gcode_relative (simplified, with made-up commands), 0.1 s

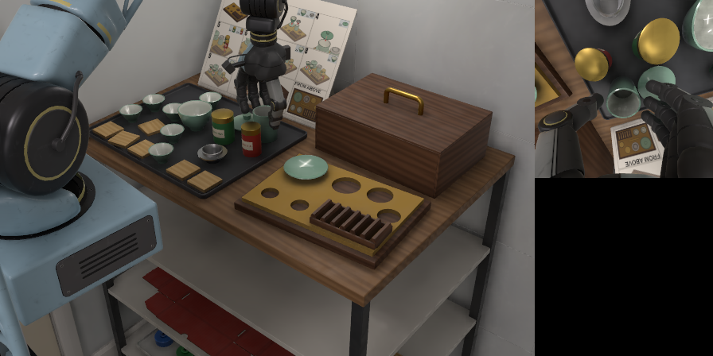R 753 310 78, 1 4 -100, 28 96 4, 68, tips 0 -47 176, 30 44 178, 0 45 178, -30 44 178. Base. Camera -198 -745 838, 56 62 -56, 73 -68 -3

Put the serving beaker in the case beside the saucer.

G91 G1 X0.1 Y0.0 Z-0.6 A0.0 B0.0 C0.0 S67.6
